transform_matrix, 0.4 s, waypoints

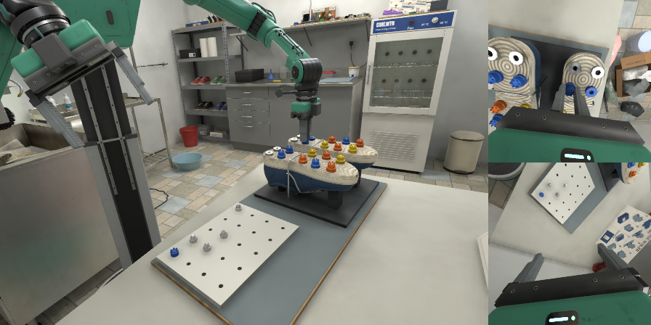R 517 13 365, 31 36 -88, 14 90 42, 110. L 303 573 171, 0 0 -100, -36 93 0, 17. Base. Camera 952 8 439, -82 42 -38, 48 88 -7
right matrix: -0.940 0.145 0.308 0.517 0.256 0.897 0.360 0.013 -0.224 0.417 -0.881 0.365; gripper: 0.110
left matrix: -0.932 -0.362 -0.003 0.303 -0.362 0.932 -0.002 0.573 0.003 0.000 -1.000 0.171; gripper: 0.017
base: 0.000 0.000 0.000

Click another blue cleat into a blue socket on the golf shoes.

right matrix: -0.940 0.145 0.308 0.516 0.256 0.897 0.360 0.012 -0.224 0.417 -0.881 0.366
left matrix: -0.932 -0.362 -0.001 0.302 -0.362 0.932 -0.002 0.572 0.001 -0.001 -1.000 0.155; gripper: 0.000
